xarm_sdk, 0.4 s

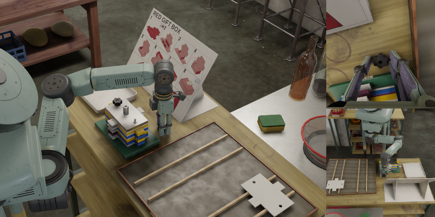R 658 272 25, 0 0 -100, 6 -100 0, 43. Base. Camera 275 -860 1126, 24 72 -65, 95 -30 3
arm.set_servo_cartesian([658.2, 271.9, 24.9, 179.9, -0.1, 3.2])
arm.set_gripper_position(304)
base.move(0.0, 0.0, 0.0)

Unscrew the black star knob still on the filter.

arm.set_servo_cartesian([658.3, 271.9, 53.8, 179.8, 0.4, -1.7])
